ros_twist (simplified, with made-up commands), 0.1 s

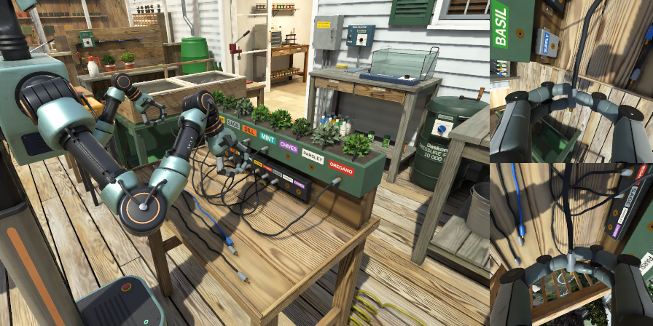R 468 -412 203, 35 -27 -90, 94 9 34, 6, tips 0 -13 130, 12 9 130, -12 10 132. L 502 198 203, 55 -12 -83, -83 -16 -53, 5, tips 0 13 130, 12 -8 132, -12 -11 132. Base. Camera -3 -1005 629, 56 68 -47, 76 -65 -3

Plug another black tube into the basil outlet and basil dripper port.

right_twist: {linear: {x: 0.000, y: 0.000, z: 0.000}, angular: {x: 0.00, y: 0.00, z: 0.00}}
right_gripper: {position: 0.000}
right_thumb: {thumb_x: 0.000, thumb_y: 0.000, thumb_z: 0.000}
right_index: {index_x: 0.000, index_y: 0.000, index_z: 0.000}
right_middle: {middle_x: 0.000, middle_y: 0.000, middle_z: 0.000}
left_twist: {linear: {x: -0.002, y: -0.003, z: 0.002}, angular: {x: 0.00, y: 0.00, z: 0.00}}
left_gripper: {position: 0.000}
left_thumb: {thumb_x: 0.000, thumb_y: 0.000, thumb_z: 0.000}
left_index: {index_x: 0.000, index_y: 0.000, index_z: 0.000}
left_middle: {middle_x: 0.000, middle_y: 0.000, middle_z: 0.000}
cmd_vel: {linear: {x: 0.000, y: 0.000}, angular: {z: 0.00}}
